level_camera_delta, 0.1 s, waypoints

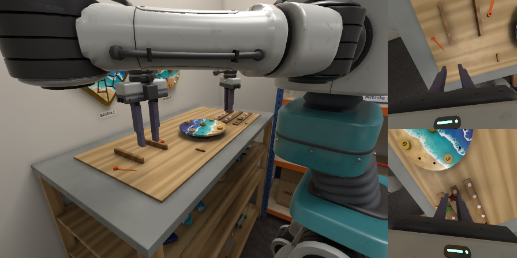R 177 252 969, 0 100 1, -35 -1 94, 25. L -136 213 499, 0 100 0, 68 0 73, 37. Base. Camera 334, -1 35 94, 100 2 0

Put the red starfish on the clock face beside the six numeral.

R475498456499500500476 L500500500500500500500 B500500500
